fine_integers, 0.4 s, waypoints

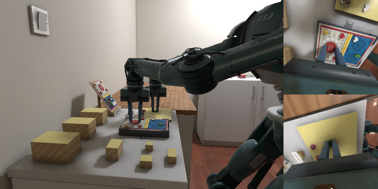R 467 -237 24, 0 0 -100, -100 2 0, 12. L 537 -12 50, 1 0 -100, -100 1 -1, 26. Base. Camera 426 710 291, 11 -97 -19, -99 -12 0
46717,-23720,2408,-22035,22378,-66,1181,53719,-1155,4974,-22045,22308,-99,2618,0,0,0

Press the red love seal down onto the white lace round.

46640,-23742,2303,-22046,22406,-46,866,53722,-1164,4674,-22048,22307,-102,2176,-21,-4,-1
